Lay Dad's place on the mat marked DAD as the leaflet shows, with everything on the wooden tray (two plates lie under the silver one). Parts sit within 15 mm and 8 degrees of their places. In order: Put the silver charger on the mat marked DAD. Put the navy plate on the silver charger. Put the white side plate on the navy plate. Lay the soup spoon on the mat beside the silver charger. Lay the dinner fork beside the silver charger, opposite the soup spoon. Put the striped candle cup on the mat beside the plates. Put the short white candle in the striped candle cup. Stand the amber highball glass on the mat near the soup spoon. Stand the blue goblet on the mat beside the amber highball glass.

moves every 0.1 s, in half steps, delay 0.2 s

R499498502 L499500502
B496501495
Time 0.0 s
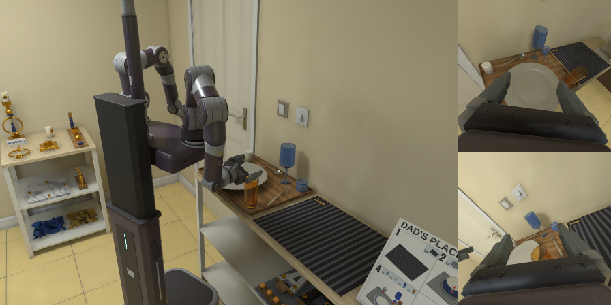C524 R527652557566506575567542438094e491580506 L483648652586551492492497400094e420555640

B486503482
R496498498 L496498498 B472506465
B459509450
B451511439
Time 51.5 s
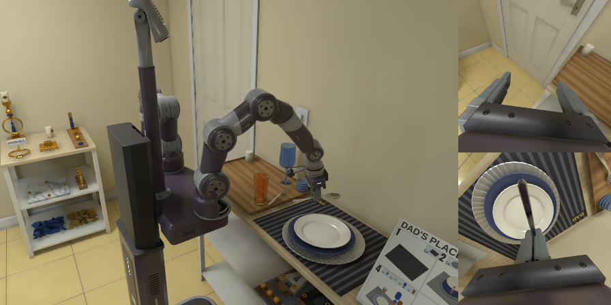C524 R592675522520596520486482597007e532573494 L431685655537551578591497459094e421591592

B495446501
B496450501
B496455501
B497459500
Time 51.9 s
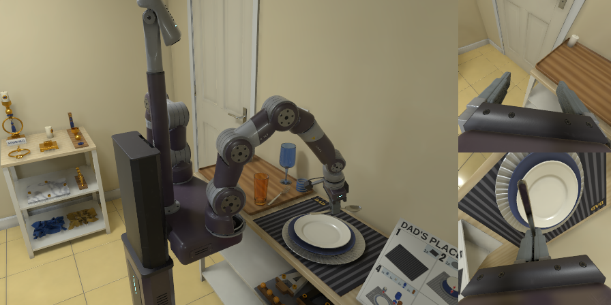C524 R603675501520596520486482597007e543573474 L442685635537551578591497459094e432591571

B497464500
B498470500
B498477501
B498482500
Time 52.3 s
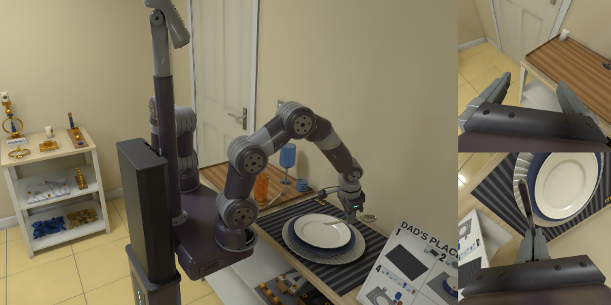C524 R610675488519596520486482597007e550573460 L449685621537551578591497459094e440591557

B499488500
hold
hold
hold
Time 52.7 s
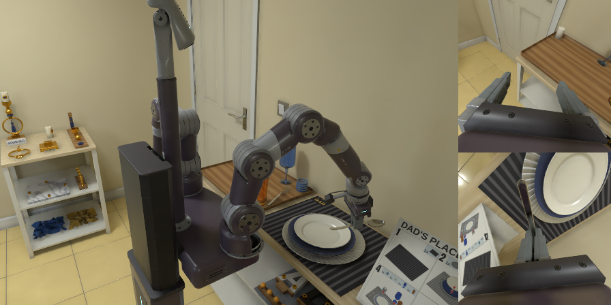C524 R613675483520596520486482597007e553573455 L451685616537551578591497459094e442591552

L498500502
hold
hold
hold
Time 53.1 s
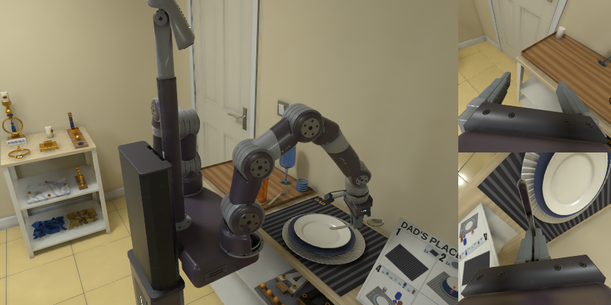C524 R613675484520596520486483597007e553573456 L451685617537551578591497459094e442591553

hold
R502520494496492500500
R509544489494482498500
R515570483490472497500
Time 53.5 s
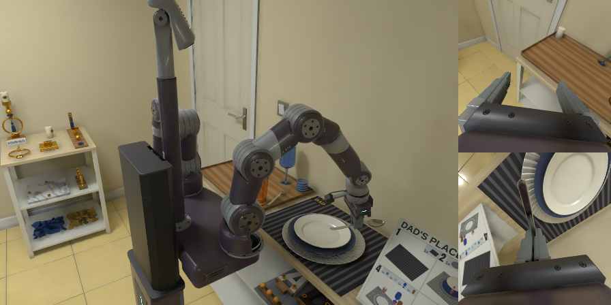C524 R613677483519596519484484597007e554574456 L451685617537551578591497459094e442591553

R518588477486466495500
R520602475486462495500
R520610475486462493500
R515604481490470493500
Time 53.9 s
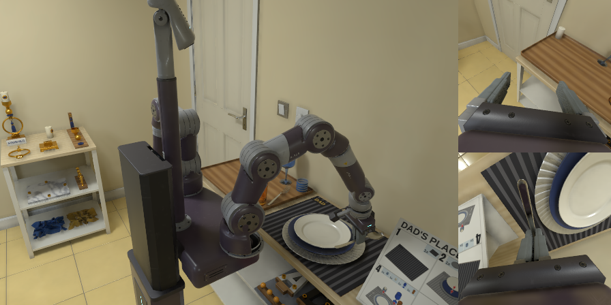C524 R617694479517597516461492592007e564584457 L451685617537551578591497459094e442591553

R509590489494482494500
R502570494496492496500
R498552496
R498536498
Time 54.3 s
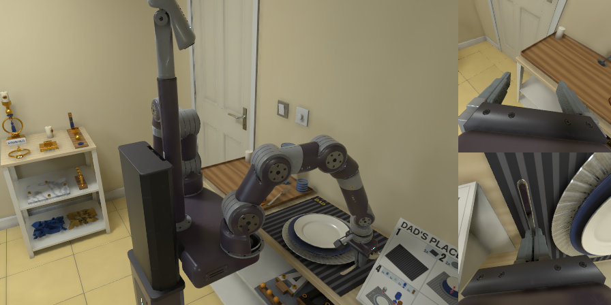C524 R619714477518597513448498585007e573599459 L451685616537551578591497459094e442591553

R500522500
R498510500
hold
hold
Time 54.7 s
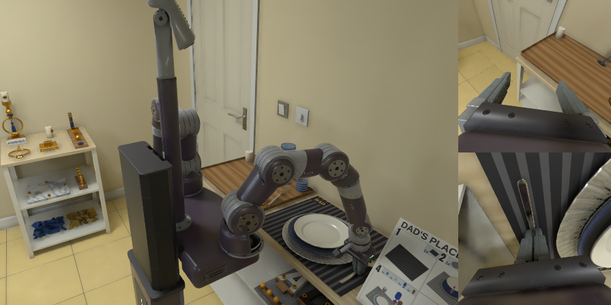C524 R619719476519597513447499585007e574603459 L451685616537551578591497459094e442591553

R498502500
R498500500500500502517
hold
hold
hold
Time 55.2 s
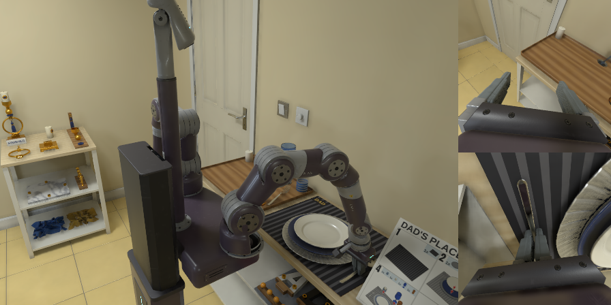C524 R619719476518598513447498585024e575603459 L451685617537551578591497459094e442591553

hold
hold
hold
hold
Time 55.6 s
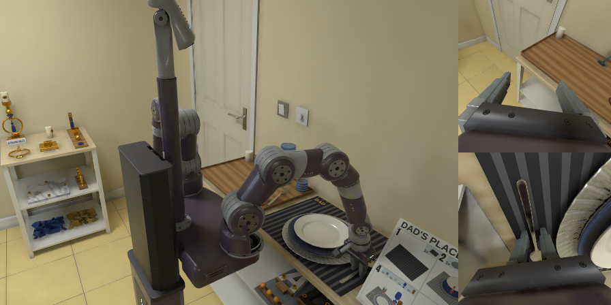C524 R619719477518598513447498585024e575603459 L451685617537551578591497459094e442591553

R498498500
hold
hold
hold
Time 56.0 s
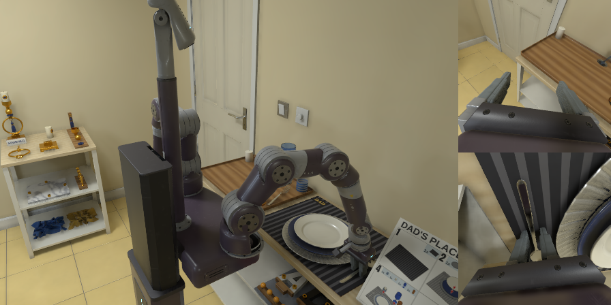C524 R619719477518598513447498585024e574603459 L451685617537551578591497459094e442591553

R498482498
R496462498
R496442496
R496432496
R494430496
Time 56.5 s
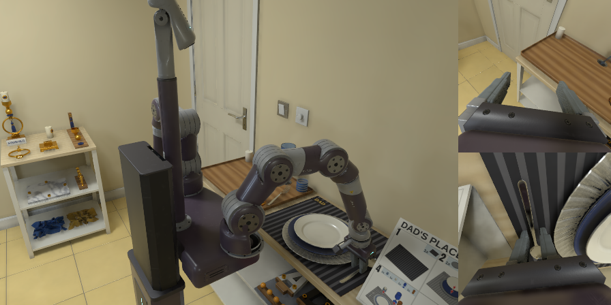C524 R618712476518597513447498585024e572597459 L451685617537551578591497459094e442591553

R494434496500500500506
R496446496
R496462498
R498482498
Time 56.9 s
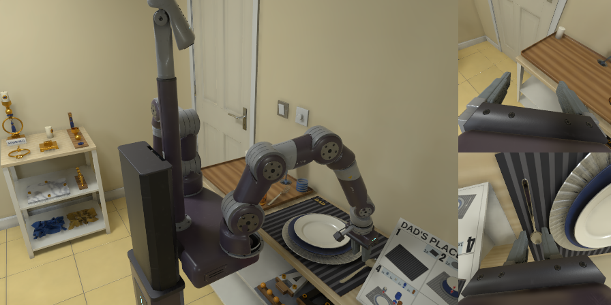C524 R617699476518597513447499585030e566587457 L451685617537551578591497459094e442591553

hold
hold
R500498500
hold
hold
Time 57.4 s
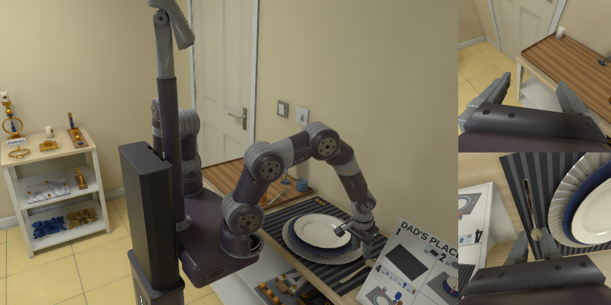C524 R617697476518597513447498585030e565586457 L451685617537551578591497459094e442591553

hold
B500502500
B501508500
B503517500
B504526499
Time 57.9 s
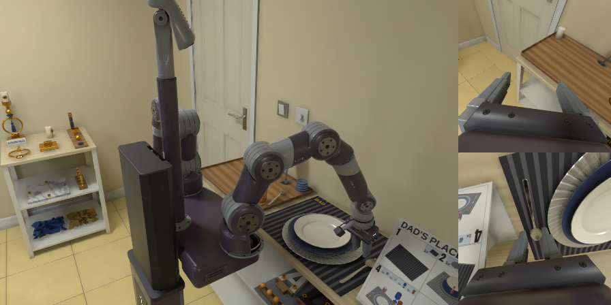C524 R617697476518597513447498585030e565586458 L451685617537551578591497459094e442591554

B505535499
B506542499
B507549499
B508556498
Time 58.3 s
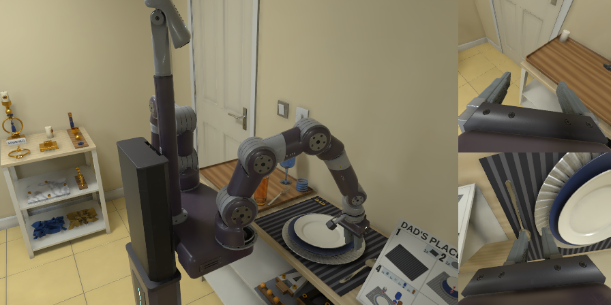C524 R611697489518597513448498585030e559586470 L445685630537551578591497459094e436591566

B509562498
R498498502 B510566498
B510569499
B510570499
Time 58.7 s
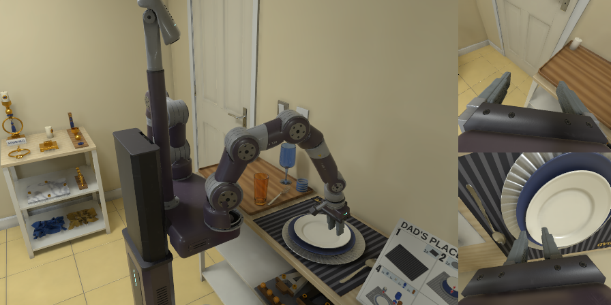C524 R601697511518597513448498585030e548586493 L435685653537551578591497458094e426591590

B510571498
B510571498
B510569498
B510567498
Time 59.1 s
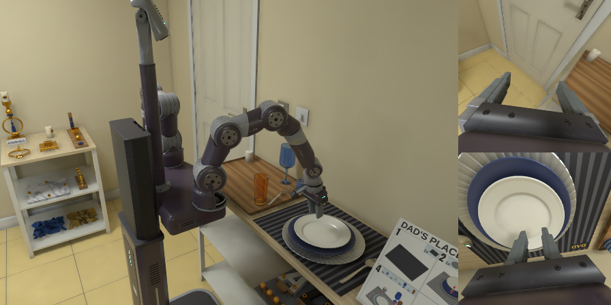C524 R588697538518597513448498586030e536586520 L424685681538551577591497458094e414591618

B509563498
B508558499
B508551499
B507545499
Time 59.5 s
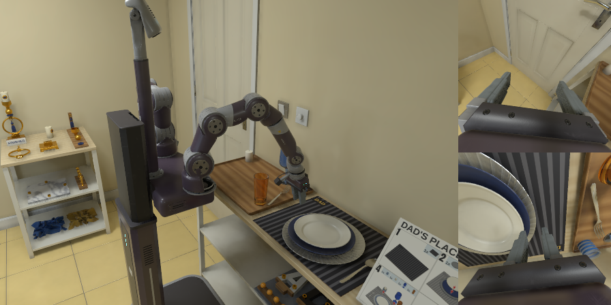C524 R577696563518598512449499586030e525586544 L413685707538551577590497457094e403591642

B505537499
B504529499
B503521499
B502512500
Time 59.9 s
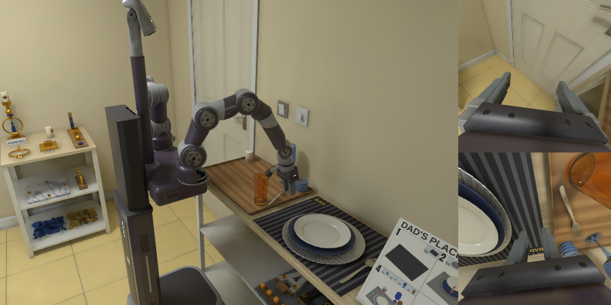C524 R570697578518598512449499586030e518586559 L407685722538551577590497457094e397591658

hold
hold
hold
hold
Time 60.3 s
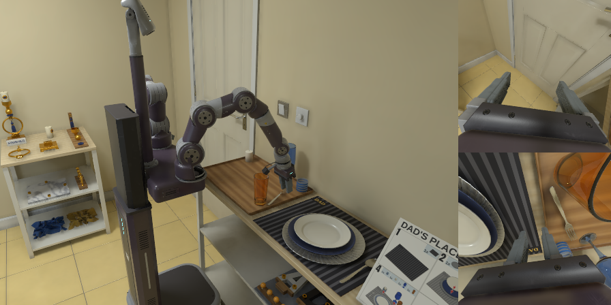C524 R569697580518597513449498586030e517586562 L406685724538551577590497457094e396591660

hold
hold
hold
hold
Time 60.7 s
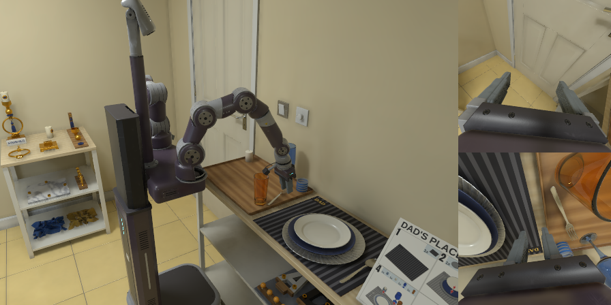C524 R569697580518597513449498586030e517586562 L406685724538551577590497457094e396591660

R500500502502512502500
R498498506504524506500
R497498512508538508500
R497498516509550511500
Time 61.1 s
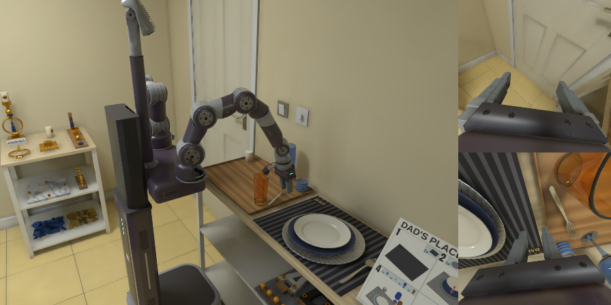C524 R569697581517598512456496590030e517586562 L406685724538551577590497457094e396591660

R495500518509560513500
R495500518509566515500
R495500520509568515500
R495498520509570515500
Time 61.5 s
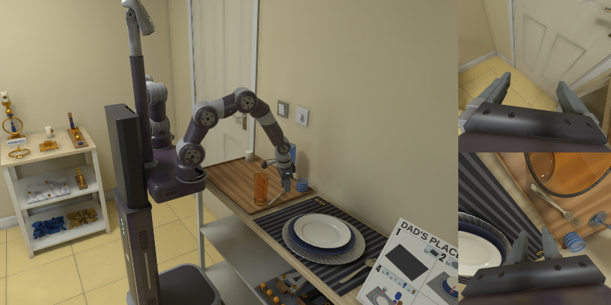C524 R568697584514598512497489599030e518586565 L406685724538551577590497457094e396591660

R495498520507570514500
R495498520507570516500
R497498520505570514500
R497500520505570514500
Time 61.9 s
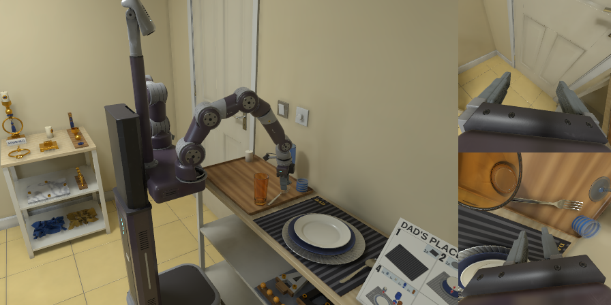C524 R567697589509599511547486587030e519587568 L406685724538551577590497457094e396591660

R495500520503570514500
R495498520501570514500
R497498520501570512500
R495498520501570512500
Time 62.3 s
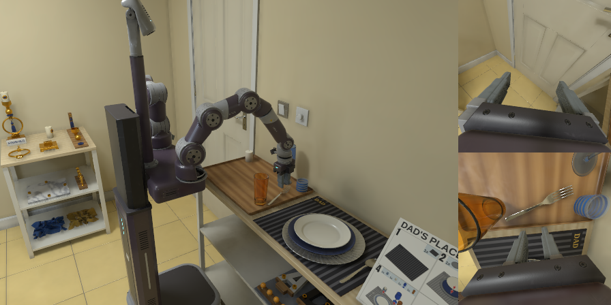C524 R567697593503600509585492552030e521588571 L406685724538551577590497457094e396591660

R495500520499572512500
R497498520499572512500
R495498520497570512500
R495500518497570512500
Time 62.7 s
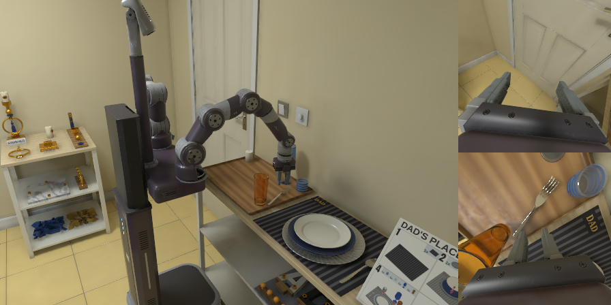C524 R566697598499600508600501503030e522590574 L406685724538551577590497457094e396591660

R497500518495568510500
R495504516495562510500
R495518514496552508500
R497532510496540504500
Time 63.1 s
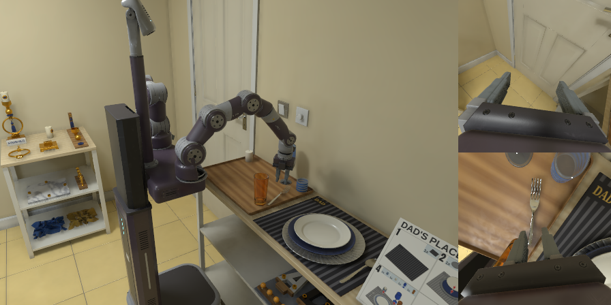C524 R565697602494600506589508455030e523592576 L406685724538551577590497457094e396591660

R500538506498522502500
R500534502500508500500
R498520498
hold
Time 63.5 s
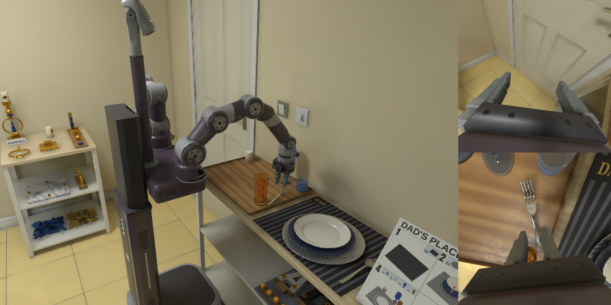C524 R565705604493600505579508439030e525598579 L406685724538551577590497457094e396591660

hold
hold
hold
R494518498
R490538497
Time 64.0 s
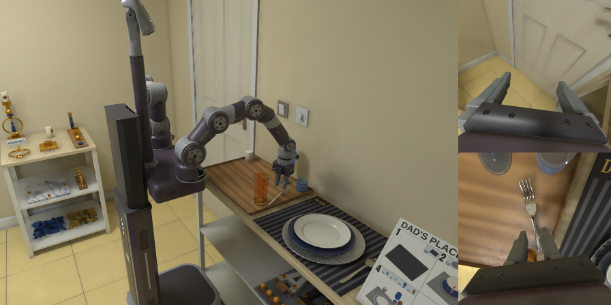C524 R565705604493600505579508439030e526598579 L406685724538551577590497457094e396591660

R490554497
R496556500
R498546500
R498532500
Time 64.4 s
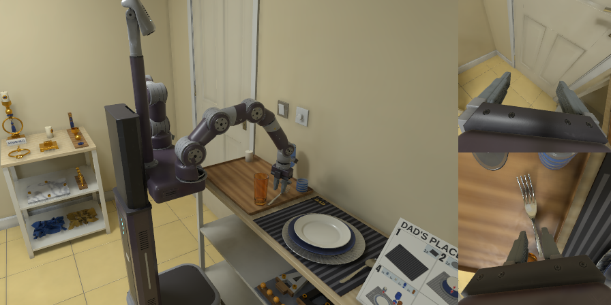C524 R563714603493600505579508439030e528604580 L406685724538551577590497457094e396591660

R498514500
hold
R498502498
hold
